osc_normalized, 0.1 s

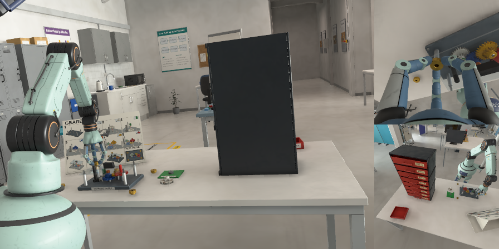R 395 349 91, 0 0 -100, -50 -87 0, 21, tips 0 -19 145, 15 9 145, -17 9 145. Base. Camera -524 -1008 472, 75 64 -16, 63 -77 -12

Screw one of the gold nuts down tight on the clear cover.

[0.000, 0.000, 0.000, 0.000, 0.000, 0.000, 0.73, 0.000, -0.026, 0.009, 0.035, 0.016, 0.013, -0.032, 0.019, 0.013, 0.000, 0.000, 0.000]
